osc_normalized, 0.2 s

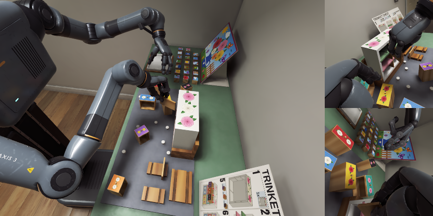R 536 116 215, 40 -20 -89, 49 87 2, 0, tips 16 38 123, 24 54 125, 6 54 124, -13 42 57. L 501 304 239, -27 -32 -91, -75 66 0, 96, tips 17 11 122, 28 -100 125, 6 -106 125, -13 -40 67. Base. Camera 547 -357 719, -1 64 -77, 100 4 2

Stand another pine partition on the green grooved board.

[0.012, -0.004, 0.002, 0.015, 0.000, 0.014, 1.00, 0.000, 0.000, 0.000, 0.000, 0.000, 0.000, 0.000, 0.000, 0.000, -0.001, 0.008, -0.006, 0.000, 0.000, 0.000, 0.000, 0.000, 0.000, -1.00, 0.000, 0.000, 0.000, 0.000, 0.000, 0.000, 0.000, 0.000, 0.000, 0.000, 0.000, 0.000, 0.000, 0.000, 0.000]
